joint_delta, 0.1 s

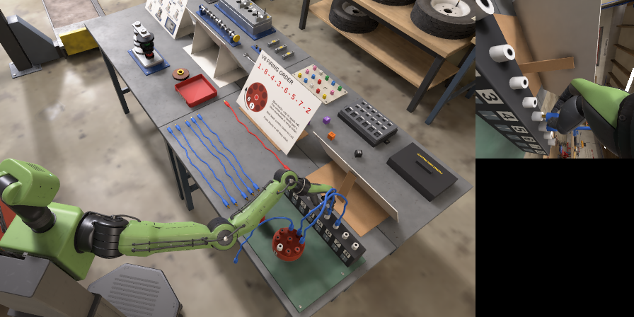R joints 38 66 52 -68 0, 375 -837 980, -48 -54 -69, 67 -74 11, 2, tips 15 35 124, 16 59 125, 7 45 63, -10 43 56. Torso joints 601. Base. Camera -262 -614 2113, 57 11 -81, 19 -98 0

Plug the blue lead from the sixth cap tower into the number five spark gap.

R500498496504500498t506538479i509461476m500500500r500500500 B500500500
